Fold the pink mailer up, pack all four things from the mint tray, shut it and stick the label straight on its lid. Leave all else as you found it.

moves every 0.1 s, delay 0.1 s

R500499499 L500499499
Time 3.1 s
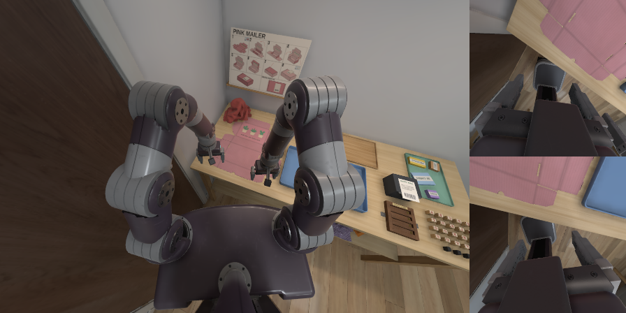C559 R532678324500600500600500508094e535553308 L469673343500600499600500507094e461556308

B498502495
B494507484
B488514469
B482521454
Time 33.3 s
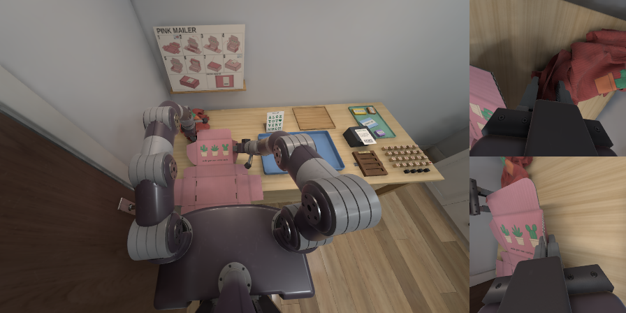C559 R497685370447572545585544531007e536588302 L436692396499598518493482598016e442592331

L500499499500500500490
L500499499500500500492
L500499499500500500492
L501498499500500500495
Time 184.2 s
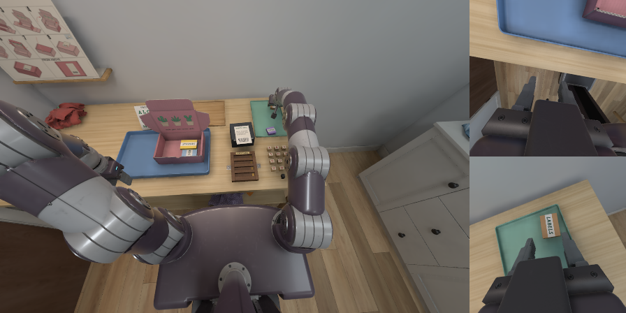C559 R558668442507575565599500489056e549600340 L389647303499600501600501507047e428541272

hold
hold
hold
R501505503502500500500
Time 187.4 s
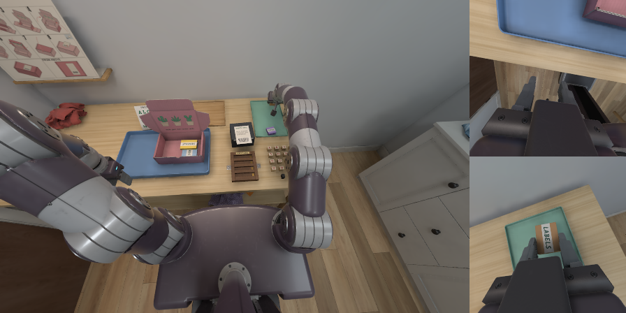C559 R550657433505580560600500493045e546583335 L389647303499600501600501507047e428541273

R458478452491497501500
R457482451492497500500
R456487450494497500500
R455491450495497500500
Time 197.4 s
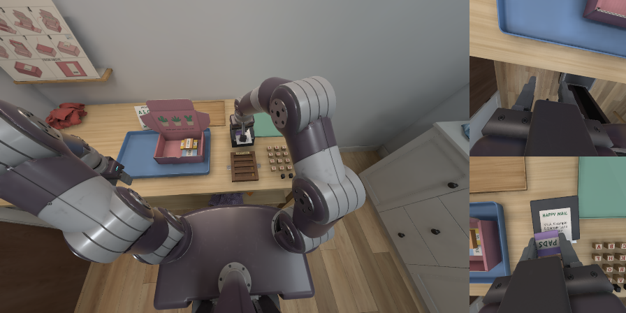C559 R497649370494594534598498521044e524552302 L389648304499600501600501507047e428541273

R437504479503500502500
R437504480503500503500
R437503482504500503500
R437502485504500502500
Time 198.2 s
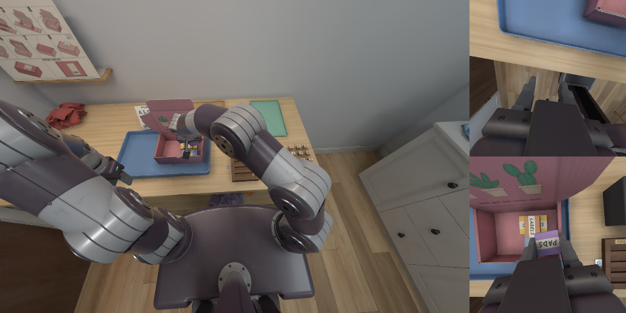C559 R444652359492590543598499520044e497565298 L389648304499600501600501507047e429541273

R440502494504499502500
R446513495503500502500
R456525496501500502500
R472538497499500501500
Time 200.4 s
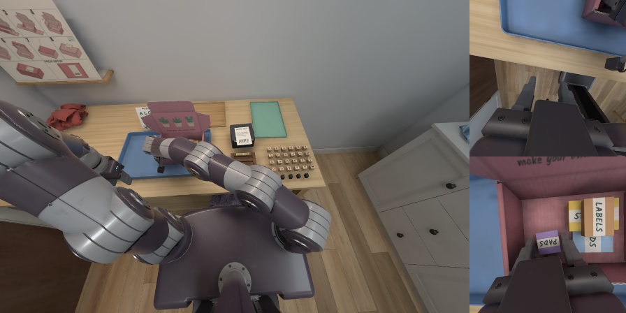C559 R418675356492590543598500518053e478596300 L390647304499600501600501507047e429540273

R501472499e500477500 L501472499e502478498
R501475499e500479500 L501475499e501479499
R501478499e499481500 L501479499e499480501
R501479500e499481500 L501480500e498480501
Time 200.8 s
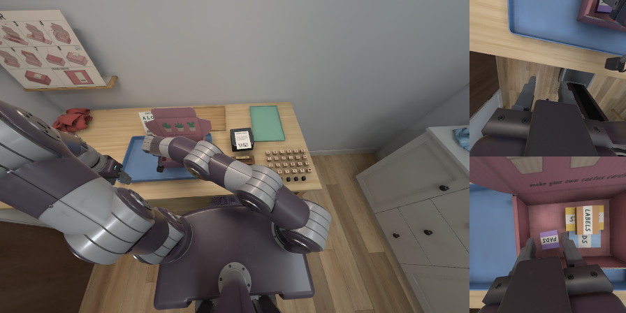C559 R417674356492590543598500518053e478595300 L389646304499600501600501507047e430540272

R501478500e499480500 L501478500e499480501
R501478499e499480500 L501477499e500479500
R501477499e499480499 L501477499e499479500
R501477499e499480499 L501478499e499479501
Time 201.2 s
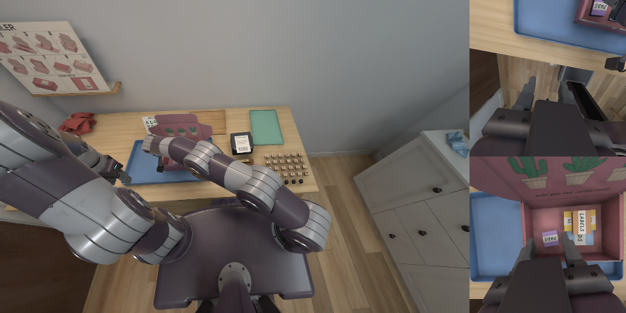C559 R417674356492590543598500518053e478595300 L389645304499600501600501507047e430540272

R501478499e499480500 L501479499e499479501
R501479499e499480500 L501479499e499479501
R501478499e499480500 L501478499e499479500
R502479499e499481500 L501479499e499479501
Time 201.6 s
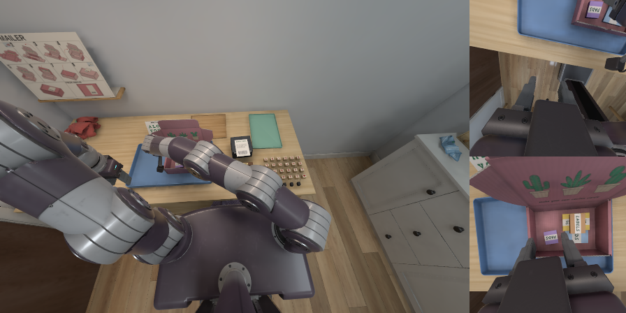C559 R417674356492590543598500518053e478595300 L389646304499600501600501507047e430540272

R502478499e499481500 L502478499e499479501
R501478499e499480500 L502478499e499479500
R501479499e499481500 L501479499e499480501
R501483499e499484500 L501483499e497481502
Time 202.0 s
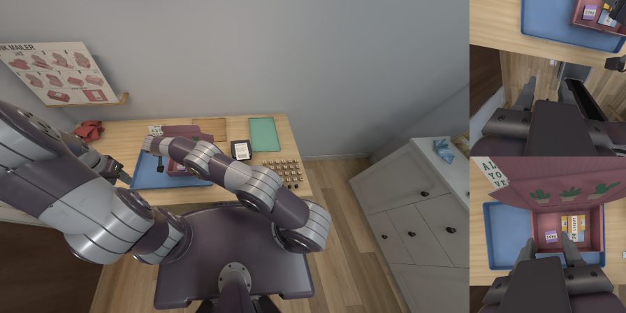C559 R417674356492590543598500518053e478596300 L390646304499600501600501507047e430540272

R501488499e499488500 L501488499e496486503
R501494499 L501494499
hold
hold
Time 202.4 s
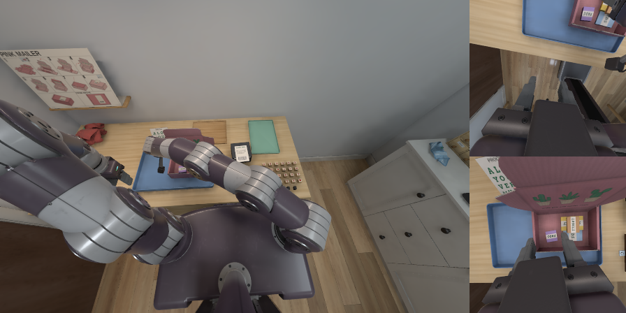C559 R417676356492590543598500518053e478597300 L390647304499600501600501507047e429541273

hold
hold
hold
B498505500
B495515499
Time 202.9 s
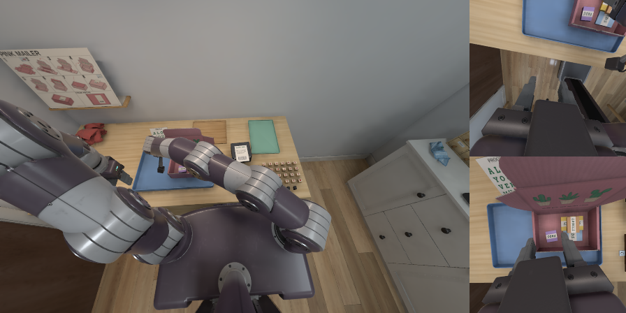C559 R417676356492590543598500518053e477596300 L389647304499600501600501507047e428540272

B491526499
R497499497 B488536499
B485545498
B482553498
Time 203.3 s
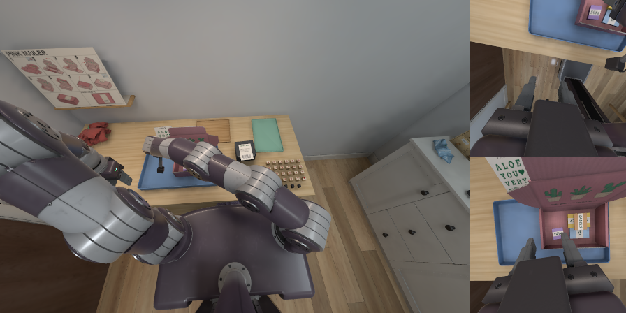C559 R417675356491590543598501518053e474596298 L389647303499600501600501507047e425540271

B480557498
B480558498
B481557498
B481555498
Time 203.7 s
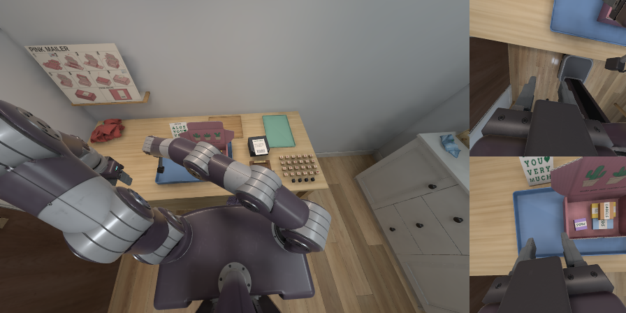C559 R417676356492590543598500518053e475596299 L389647304499600501600501507047e427541272

B483550498
B486543498
B489533498
B492522499
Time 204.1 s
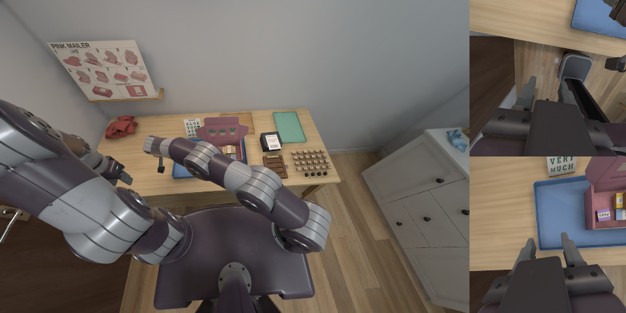C559 R418676357492590543598500518053e478596300 L390647304499600501600501507047e430540273

B496511500
hold
hold
hold
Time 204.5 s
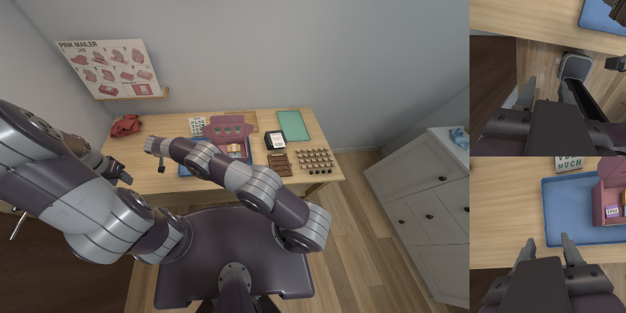C559 R418675357492590543598500518053e478596300 L390647304499600501600501507047e430540273

hold
hold
hold
hold
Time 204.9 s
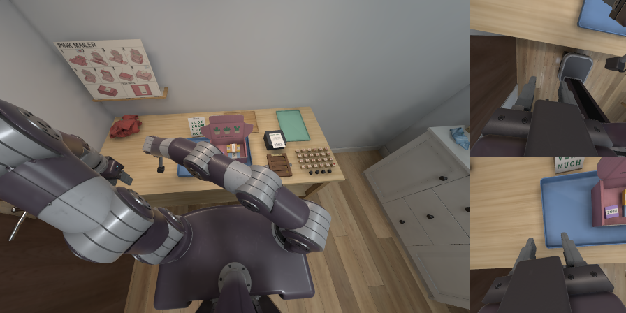C559 R417676356492590543598500518053e478596300 L390647304499600501600501507047e429541273

hold
hold
R528500503498494496500 L513507523502511501500
R556502508496488492497 L525514546503521501500
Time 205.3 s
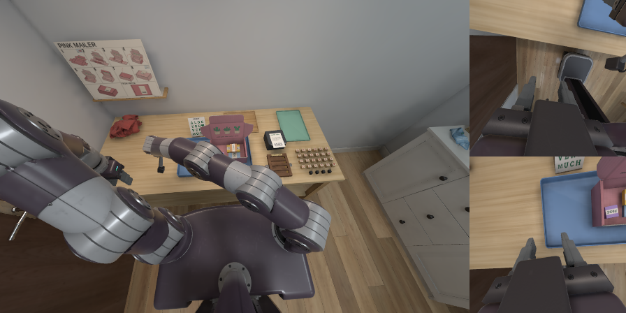C559 R419676357492590543598500519053e480593301 L390647305499600501600501505047e429541275

R568502511494485491500 L532516556503525501500
R569502510493485490500 L533516557504525501500
R568502509494485491500 L531517556505526501500
R568503508494485492500 L530517555505526500500
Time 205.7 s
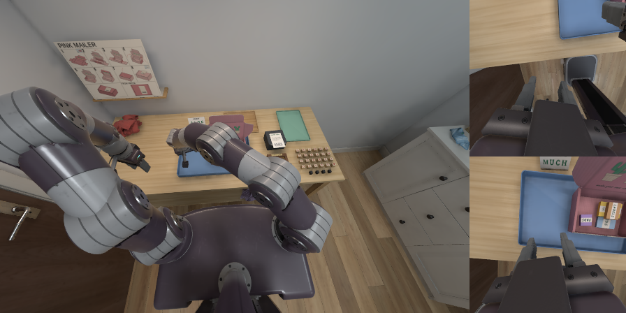C559 R446677361495594534591490541050e493579307 L402655328498600505595503469047e429547288

R568503509493485492500 L530517555505526500500
R568502510493484493497 L530517556506526500500
R568502511494483494500 L531517556506526500500
R567501513495483495500 L530517555506527501500
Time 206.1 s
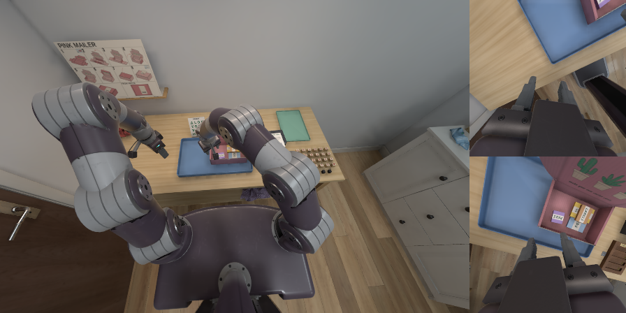C559 R475678366497597524577487562047e507572314 L414663353501599511576506436047e432556304

R567501515496481496500 L528517554507527501500
R566500517497480497500 L527516553507527500500
R565499519499479497500 L526516553507527501500
R565499520500478497500 L525517553507528501500
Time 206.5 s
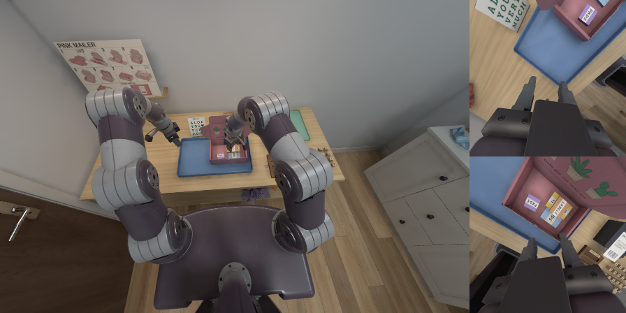C559 R502679373496598518556488582047e523570321 L425671376506598517545512412047e435569317

R564499522501477498500 L525518553508528501500
R561499526502477498500 L523516549508526501500
R553499535503476499500 L515510530506516501500
R541498545505476500500 L506503510
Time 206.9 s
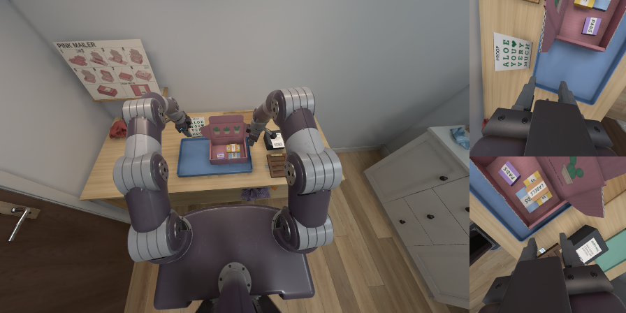C559 R527679383492598517525486596047e539573327 L434678397512597522509521403047e437584327

R526497553507477500500 L501498501502501500500
R514496554507480501500
R505497535505488501500
hold
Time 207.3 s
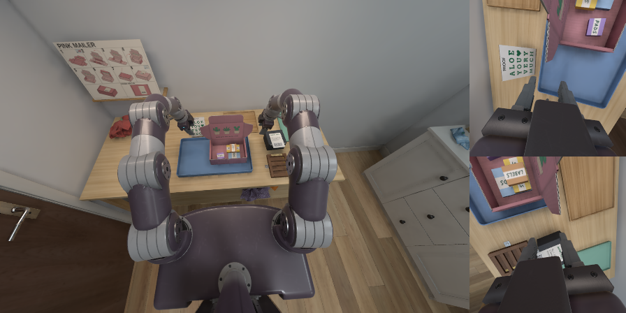C559 R537679405484597520494479598047e545586335 L434678398512597523507523403047e437584327

R500498501
hold
hold
hold
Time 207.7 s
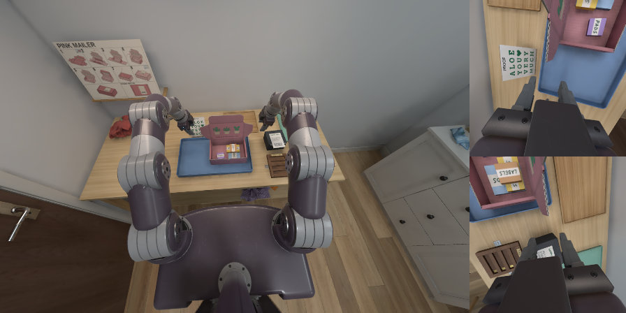C559 R537678406484596521493478597047e545586335 L435678398512596524507523403047e437584327

R500500500
hold
hold
hold
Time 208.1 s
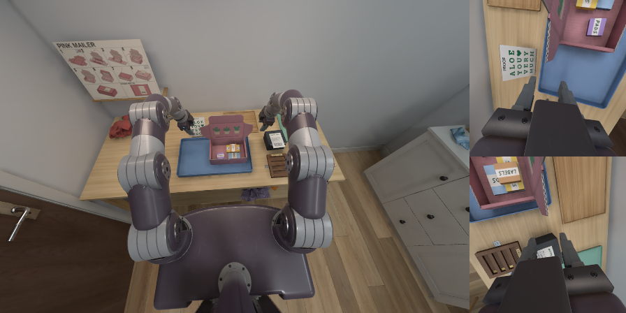C559 R537679407484596521493477597047e545586335 L435679398512596523507523403047e437584327

R483502499499500502500 L516501501500501498500
R467504500499499504491 L531504504499501495491
R465505498498501505500 L533505503498499495500
R471503494498504505475 L527504498498496495485
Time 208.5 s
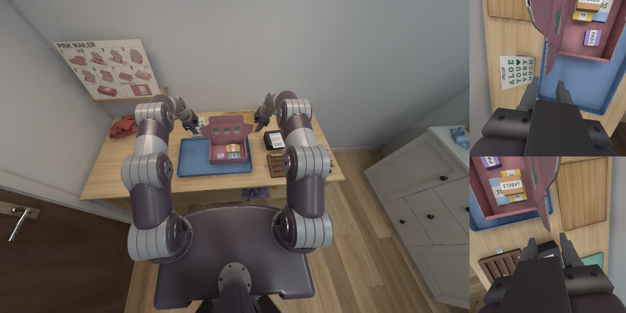C559 R526680407480596519495479598047e541588336 L444680400517596522508521403038e441586329

R483501488497508504500 L517502490498492495500
R495500485497510503460 L507500485498489496477
R500500486497509502473 L502500486498491498500
R501500491498506501500 L501500491498494499500
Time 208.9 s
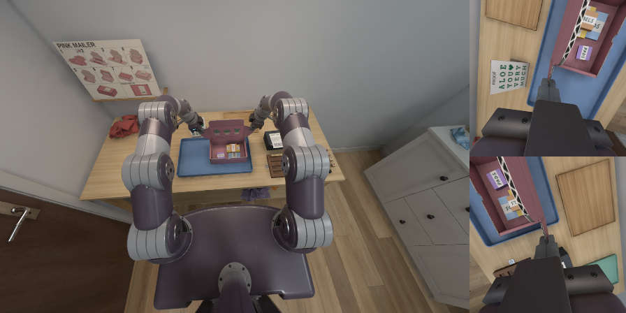C559 R522681402478596518508483598003e539586335 L449681395519596522522517404002e443584327

hold
R500499499499501500500 L499500499499499500500
R500499499
hold
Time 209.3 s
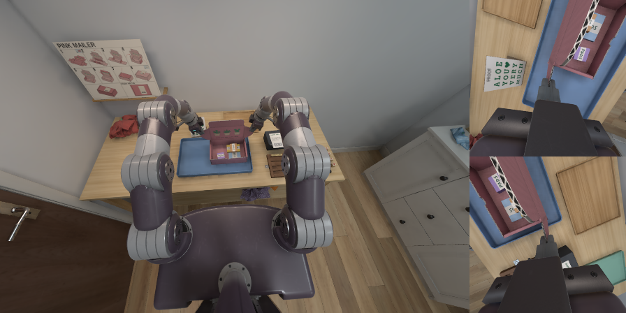C559 R522681401478596517511485598002e539585334 L449681394519596520524515404002e443584327

R501498497500501500500 L500499498501499500500
R500499496500507501500 L501499496501492499500
R498500494500514502500 L502500494500485498500
R498499492500518502500 L504500493500482498500
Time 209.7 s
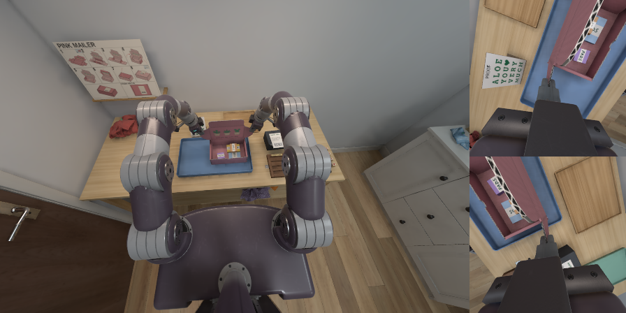C559 R522682400479596520521485597002e538584333 L449681393518596522535515408002e443582326

R497499492499518502500 L504500493500482498500
R497500492499518502500 L505500492500482498500
R496500492500518503500 L505500493500482498500
R496500492500518503500 L505500493500482497500
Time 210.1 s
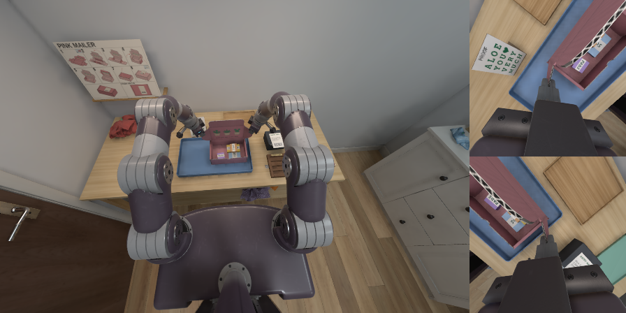C559 R521682397481595525548487587002e537580331 L451682391515595527559513421002e445579324

R495500493499518503500 L505500493500482497500
R495500493499518503500 L506500494500482497500
R495499494500518503500 L507500496500482497500
R494499494499517503500 L507500496500482497500
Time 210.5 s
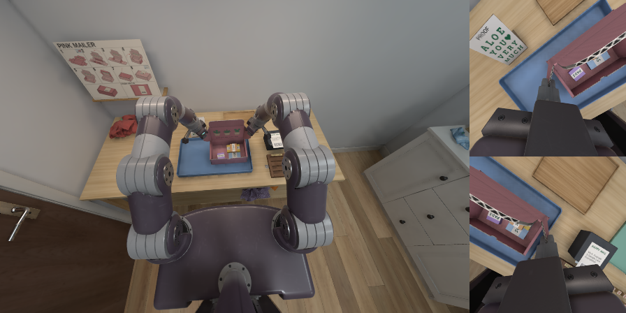C559 R519682395485594530570489571002e534578329 L453682389511594531579511440002e448576323

R494499495499517503500 L507500495500483497500
R494500495500518503500 L507500495501483497500
R493499495500518503500 L507500496501482497500
R493499495500517503500 L508499496501482496500
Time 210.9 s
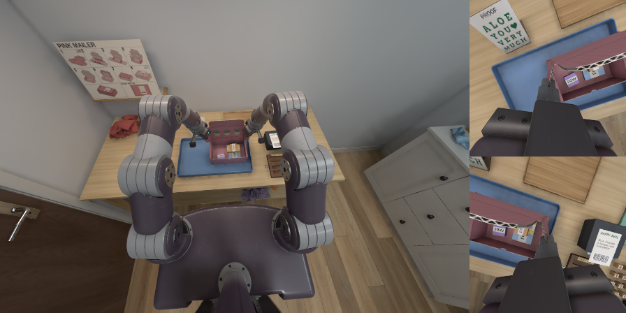C559 R517682393489594533587493549002e531576328 L455682387506594534593508464002e451574323

R493499496500517503500 L508499497500483496500
R493499496499518503500 L508500498500483497500
R493499497499518504500 L508500499500482497500
R493499498500517504500 L508500499501482497500
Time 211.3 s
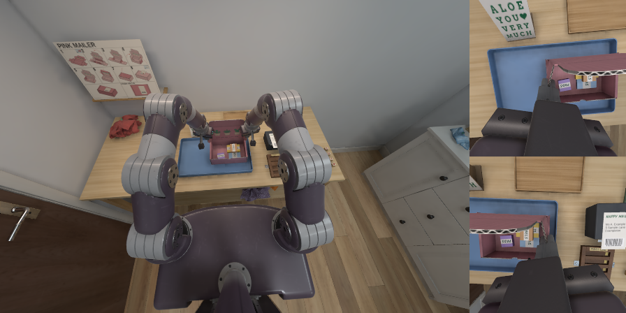C559 R514683392494594535597497524002e528575328 L458683387500594535599503490002e455574323

R493499498500518503500 L508499498501482497500
R492499497500518503500 L508499498501482496500
R493499497501517503500 L507499498501483496500
R495499497501510502500 L505499498501490498500
